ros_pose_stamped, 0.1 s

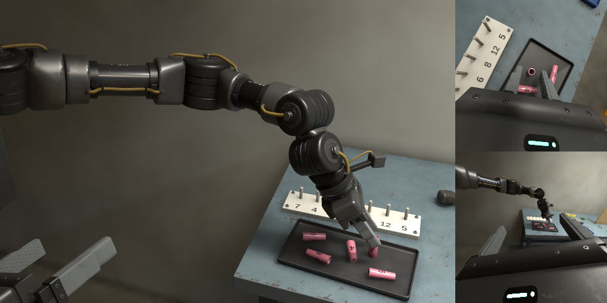R 434 -64 330, 17 98 -7, 91 -13 39, 110. L 733 421 59, 56 13 -82, 23 -97 0, 36. Camera 745 -395 703, -30 80 -51, 94 35 -1
right_pose: {position: {x: 0.4340, y: -0.0638, z: 0.3305}, orientation: {x: -0.453, y: -0.574, z: -0.598, w: 0.327}}
right_gripper: {position: 0.1100}
left_pose: {position: {x: 0.7330, y: 0.4210, z: 0.0589}, orientation: {x: -0.947, y: -0.112, z: -0.299, w: 0.036}}
left_gripper: {position: 0.0361}

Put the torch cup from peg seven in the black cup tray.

right_pose: {position: {x: 0.4334, y: -0.0640, z: 0.3307}, orientation: {x: -0.453, y: -0.574, z: -0.598, w: 0.327}}
left_pose: {position: {x: 0.7135, y: 0.4160, z: 0.1038}, orientation: {x: -0.947, y: -0.111, z: -0.298, w: 0.036}}
